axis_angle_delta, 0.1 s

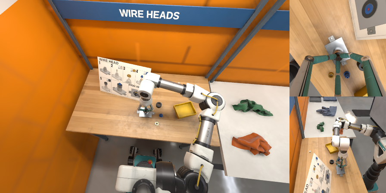R 451 23 76, 0 0 -100, 55 -84 0, 12, tips 0 -11 199, 12 7 199, -11 7 199. Base. Head 5 62. Camera 126 1 905, 46 4 -89, 9 -100 0

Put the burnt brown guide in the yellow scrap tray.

position: 0.0 0.0 0.0; gripper: 0.0; thumb: 0.0 1.1 -0.3; index: -1.3 -0.7 -0.5; middle: 1.1 -0.7 -0.5
base: 0.0 0.0 0.0
